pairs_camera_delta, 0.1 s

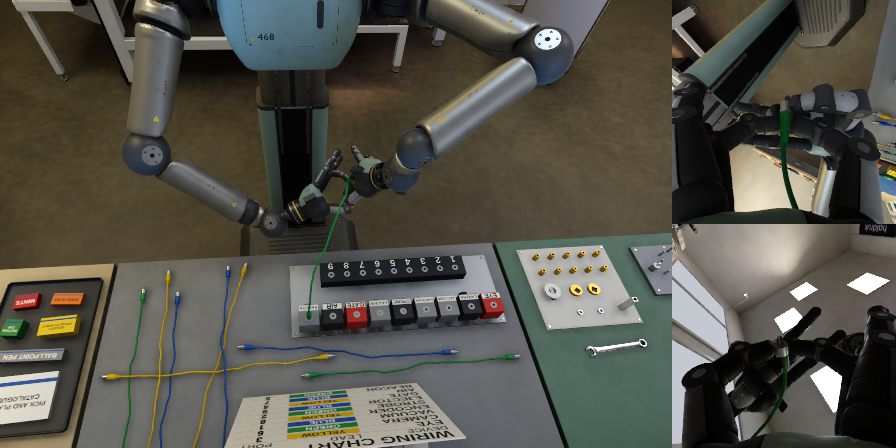R 44 -107 1066, 89 -46 -1, -44 -86 24, 14, tips 0 -19 128, 23 86 142, 0 13 131, -23 86 142. L 36 -108 1053, -42 -1 91, -36 92 -15, 7, tips 0 14 129, 23 -82 143, 0 -10 131, -23 -86 142. Base. Camera 1049, 5 -56 -83

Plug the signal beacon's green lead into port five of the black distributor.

R: position x=+0 y=+0 z=+0 grip=+16 thumb thumb_x=+0 thumb_y=-7 thumb_z=+1 index index_x=+0 index_y=+13 index_z=-9 middle middle_x=+0 middle_y=+8 middle_z=+0 ring ring_x=+0 ring_y=+13 ring_z=-9 | L: position x=+0 y=+0 z=+0 grip=-7 thumb thumb_x=+0 thumb_y=-16 thumb_z=-11 index index_x=+0 index_y=+3 index_z=+1 middle middle_x=+0 middle_y=+27 middle_z=-21 ring ring_x=+0 ring_y=-3 ring_z=-2 | base forward=+0 left=+0 turn_left=+0.0
